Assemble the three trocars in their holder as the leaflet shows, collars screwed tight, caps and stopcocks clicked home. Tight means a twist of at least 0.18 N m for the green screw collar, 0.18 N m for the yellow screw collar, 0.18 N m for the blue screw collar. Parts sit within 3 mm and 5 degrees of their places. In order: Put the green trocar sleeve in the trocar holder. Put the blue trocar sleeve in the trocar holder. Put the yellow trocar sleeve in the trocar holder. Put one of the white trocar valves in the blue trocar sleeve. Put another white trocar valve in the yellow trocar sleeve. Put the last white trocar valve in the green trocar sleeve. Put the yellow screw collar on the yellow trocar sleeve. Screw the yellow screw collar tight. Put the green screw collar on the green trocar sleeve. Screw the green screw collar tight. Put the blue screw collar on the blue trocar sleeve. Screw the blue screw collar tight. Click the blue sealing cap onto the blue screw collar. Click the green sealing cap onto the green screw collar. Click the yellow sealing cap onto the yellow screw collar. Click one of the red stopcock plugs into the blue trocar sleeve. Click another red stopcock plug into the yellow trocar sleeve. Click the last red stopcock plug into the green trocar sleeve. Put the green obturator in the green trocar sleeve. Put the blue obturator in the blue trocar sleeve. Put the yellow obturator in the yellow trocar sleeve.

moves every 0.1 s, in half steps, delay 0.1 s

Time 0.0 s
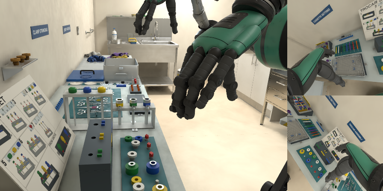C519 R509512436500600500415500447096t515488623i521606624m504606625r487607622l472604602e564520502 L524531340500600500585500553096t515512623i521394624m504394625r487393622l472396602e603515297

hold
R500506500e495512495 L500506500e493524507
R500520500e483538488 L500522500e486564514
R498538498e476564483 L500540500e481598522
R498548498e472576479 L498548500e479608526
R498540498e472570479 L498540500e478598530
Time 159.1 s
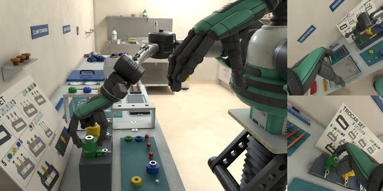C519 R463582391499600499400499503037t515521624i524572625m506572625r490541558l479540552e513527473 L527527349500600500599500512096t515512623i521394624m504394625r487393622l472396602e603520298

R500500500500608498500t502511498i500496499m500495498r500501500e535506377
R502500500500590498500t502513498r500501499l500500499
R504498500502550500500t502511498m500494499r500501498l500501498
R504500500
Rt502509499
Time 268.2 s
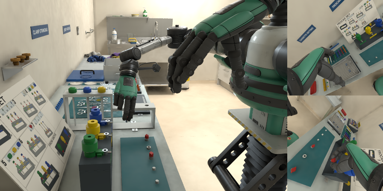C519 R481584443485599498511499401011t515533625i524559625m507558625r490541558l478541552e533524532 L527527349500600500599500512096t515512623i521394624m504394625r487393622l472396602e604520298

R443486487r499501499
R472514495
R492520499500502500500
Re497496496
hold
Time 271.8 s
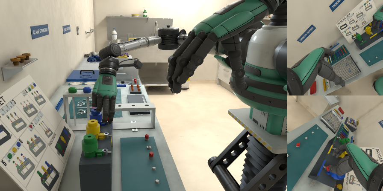C519 R469582433488599499511500401037t515521625i524572625m506573626r490540566l478539560e523525519 L527527349500600500599500512096t515512623i521394624m504394625r487393622l472396602e604520298

R501538506e500510500
R499548506e500516500
R497552506e500520500
R495552505498498496500
Rt503500501
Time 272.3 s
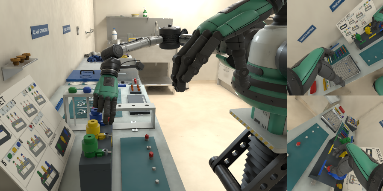C519 R469583433485599500511502401036t512521623i524572625m506573626r490540566l478539560e523524519 L528527349499600500599501512096t515512623i521394624m504394625r487393622l472396602e604520299

Rt504501501
hold
R495532505t504501502
R495498505t505500502
R501480510
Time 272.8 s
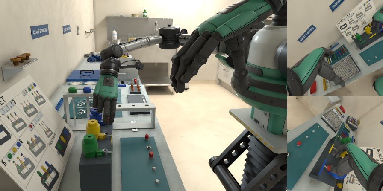C519 R469583433486599501511503401035t513523624i524572625m506573626r490540566l478539560e523524519 L528527349499600500599501512096t515512623i521394624m504394625r487393622l472396602e604520298

R514474518
R540488533496498502500t499500500
R562514552497498506500t497500499e549500564
R577540566497500506500e567506579
R578556570497500506500e575512577
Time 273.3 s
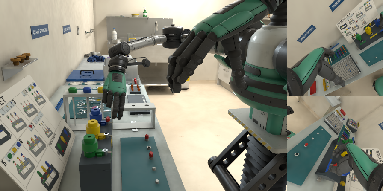C519 R477582441485599499512500401036t516522624i524572625m506573626r490540566l478539560e529524527 L527527349500600500599500512096t515512623i521394624m504394625r487393622l472396602e604520298

R578568570500498504500
R576570570499498506500
R575566565
R569562561500498504500
R553556547
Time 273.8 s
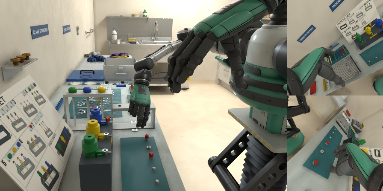C519 R497598459480598497513500401036t515522624i524572625m506573626r490540566l478539560e549528545 L527527349500600500599500512096t515512623i521394624m504394625r487393622l472396602e604520299

R529546526
R511530509
R502514502
hold
hold
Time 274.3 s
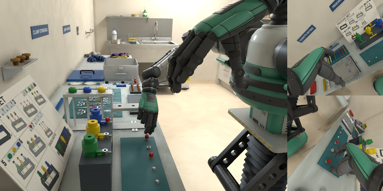C519 R502607464479598497514500401036t515522624i524572625m506573626r490540566l478539560e556530548 L527527349500600500599500512096t515512623i521394624m504394625r487393622l472396602e604520298

hold
R500516500500502500500
R498532500
R500538500500502500500
R500532500
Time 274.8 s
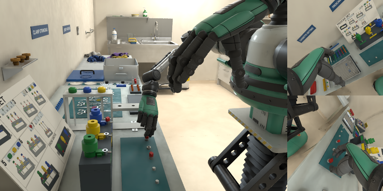C519 R502611464480598497513500401036t515522624i524572625m506573626r490540566l478539560e555531548 L527527349500600500599500512096t515512623i521394624m504394625r487393622l472396602e604520298

R502520500500502500500
hold
hold
hold
Rt500502500i500497500m500496499
Rt500504500i500495500m500494499
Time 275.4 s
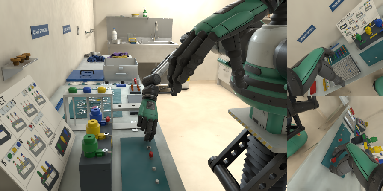C519 R502614464479598497512500401036t515522624i524572625m506573626r490540566l478539560e554532547 L527527349500600500599500512096t515512623i521394624m504394625r487393622l472396602e604520298

hold
Rt500504500i500495500m500495500
Rt500503500i500495500m500496500
Rt500503500i500495500m500496500
Rt500503500i500495500m500496500
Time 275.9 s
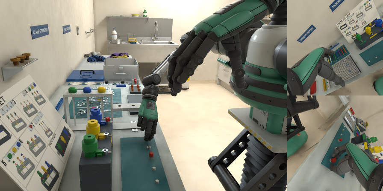C519 R502614464479598498512500401024t515526624i524565625m506565625r490540566l478539560e554532547 L527527349500600500599500512096t515512623i521394624m504394625r487393622l472396602e604520298

Rt500504500i500495500m500496500
Rt500504500i500495500m500496500
Rt500504500i500495500m500496500
Rt500504500m500496500
Rt500502499i499498499m500499499
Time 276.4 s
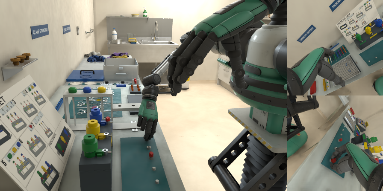C519 R502614464479598497512500401014t515531624i524558626m506560625r490540566l478539560e554532547 L527527349500600500599500512096t515512623i521394624m504394625r487393622l472396602e604520298

Rt500507498i499497498m500498498r500501498l501501498
Rt501510497i498495498m500497498r500500497
R500496500r500500497l501500497
R500482500m500496499r500500497l501500497
R496466498r500500497
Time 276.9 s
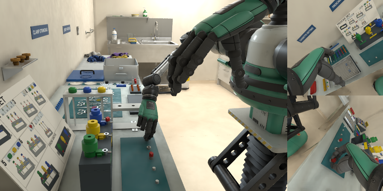C519 R502614464480598498512500401011t515532624i524558625m506559625r490540563l479540557e554532547 L527527349500600500599500512096t515512623i521394624m504394625r487393622l472396602e604520298

R488456482m500495498r500500497l500500498
R476454463r500500497l500500498e469488486
R461450441500500498500e443486471
R447442423500502496500t500508498r500501497l500501498
R442438413500502496500
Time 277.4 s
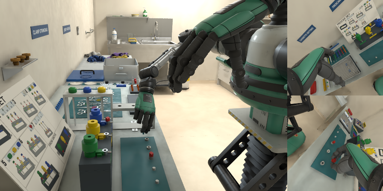C519 R498604457480598497512500401011t515532624i523558626m506559625r490540559l479540554e549529545 L527527349500600500599500512096t515512623i521394624m504394625r487393622l472396602e604520298

R440438410500502496500
R440438412500502496500r500501499l500501499
R440438412500502496500
R440440410e437478422
R442444413498502496500r499501499l500501499e440478412
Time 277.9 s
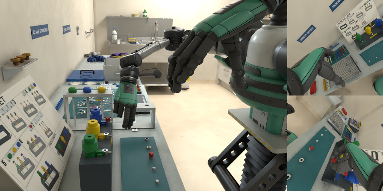C519 R483588435484599499510500401011t515532624i523557625m506559625r490541557l478541552e530526528 L527527349500600500599500512096t515512623i521394624m504394625r487393622l472396602e604520298

R447452421
R457466434
R474494461
R488514484
R496518498
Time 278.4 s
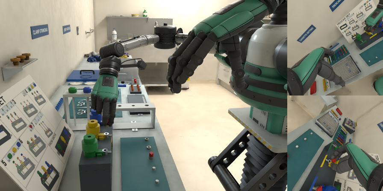C519 R471578417486599498509500400011t515532624i523557625m506559625r490542556l478542551e519523510 L527527349500600500599500512096t515512623i521394624m504394625r487393622l472396602e604519299

hold
hold
hold
R500502500500510500500
R500508500502518500500
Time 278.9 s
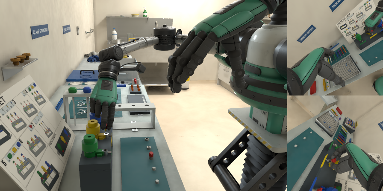C519 R470581416486599498509499400011t515532624i523557625m506559625r490542556l478542551e518524509 L527527349500600500599500512096t515512623i521394624m504394625r487393622l472396602e605519299

R502520500502514500500
R502526500500506500500
R502520500
R500508500
hold
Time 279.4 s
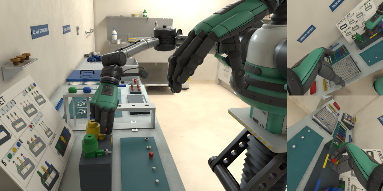C519 R471585416486599500500500400011t515532624i523557625m506559625r490542556l478542551e519525510 L527527349500600500599500512096t515512623i521394624m504394625r487393622l472396602e605519299

hold
Rt501507498i500496499m500497499r500501500
Rt500502500i500499500m500499500
Rt500499500i500501500m500501500r500499500
Rt500498500i499501500m500501500r500499500
